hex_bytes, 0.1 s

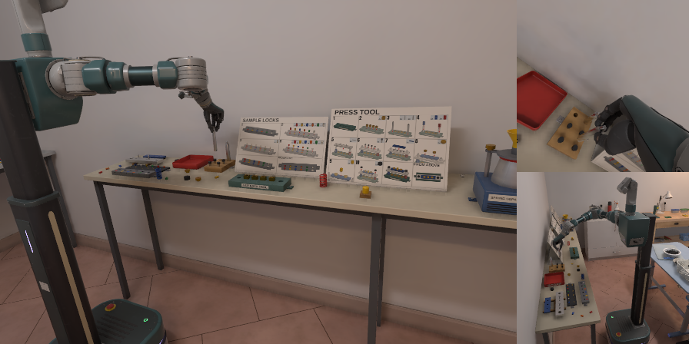R -231 254 1464, 0 100 0, 43 0 90, 7, tips 15 35 124, 24 58 126, 6 56 125, -10 43 56, -22 42 51. Base. Camera 457, -2 31 95, 100 8 0

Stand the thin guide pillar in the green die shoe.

800800800800800800FFF8008008007F77F17F980080080080080080080080080079E6FE800
